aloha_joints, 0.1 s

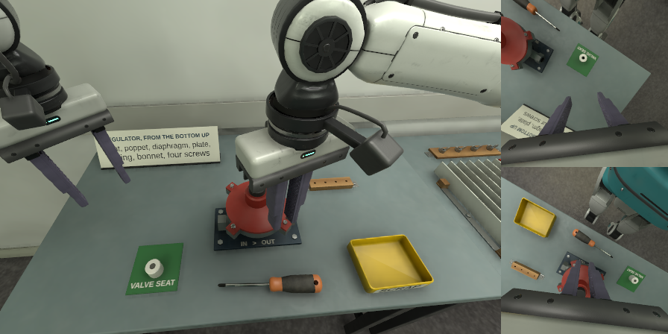R joints 98 23 -80 114 103 -100 67, 340 -52 178, -3 -1 -100, -43 90 0, 19. L joints 118 59 -105 114 -74 92 -82, 403 267 177, 0 0 -100, -70 71 0, 64. Torso joints 367. Base. Head 0 46. Camera 151 0 487, 70 0 -72, 0 -100 0
[2.055, 1.026, -1.841, 1.987, -1.285, 1.607, -1.431, 0.50, 1.702, 0.406, -1.388, 1.990, 1.806, -1.742, 1.178, 0.15, 0.367, 0.000, 0.000, 0.000, 0.000, 0.801]

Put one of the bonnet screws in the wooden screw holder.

[2.055, 1.026, -1.841, 1.987, -1.284, 1.607, -1.431, 0.50, 1.715, 0.412, -1.407, 1.926, 1.794, -1.734, 1.384, 0.15, 0.367, 0.000, 0.000, 0.000, -0.003, 0.800]
